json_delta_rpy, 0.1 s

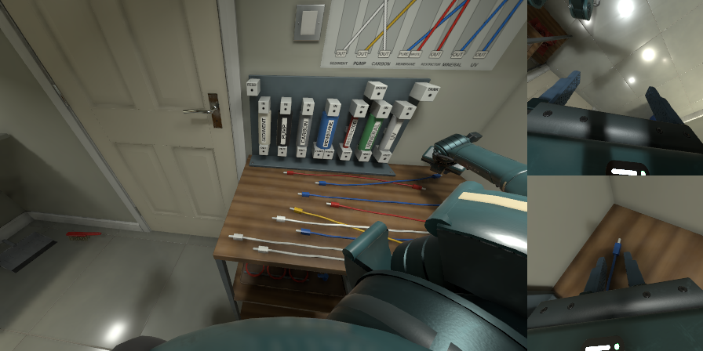R 177 -906 68, 3 -74 -67, -100 -2 -1, 30. L 301 379 209, 0 -1 -100, 1 100 -1, 110. Base. Head -34 38. Camera 101 -48 456, 65 -44 -61, -56 -83 0

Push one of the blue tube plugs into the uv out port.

{"right": {"position": {"x": 0.2, "y": -3.1, "z": -2.9}, "rotation": {"roll": 0.0, "pitch": 0.0, "yaw": 0.2}}}
